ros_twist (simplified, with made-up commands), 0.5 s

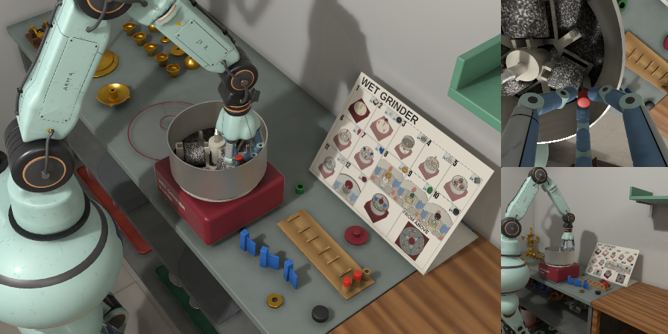R 390 -108 226, 1 -2 -100, -1 -100 2, 18, tips 0 -20 146, 14 5 145, -15 6 145. Base. Camera -258 -1009 1365, 41 55 -73, 80 -60 0

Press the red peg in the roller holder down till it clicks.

twist: {linear: {x: -0.002, y: 0.000, z: 0.042}, angular: {x: 0.02, y: 0.02, z: 0.00}}
gripper: {position: 0.022}
thumb: {thumb_x: 0.000, thumb_y: 0.000, thumb_z: 0.000}
index: {index_x: 0.002, index_y: 0.003, index_z: 0.000}
middle: {middle_x: -0.002, middle_y: 0.003, middle_z: 0.003}
cmd_vel: {linear: {x: 0.000, y: 0.000}, angular: {z: 0.000}}
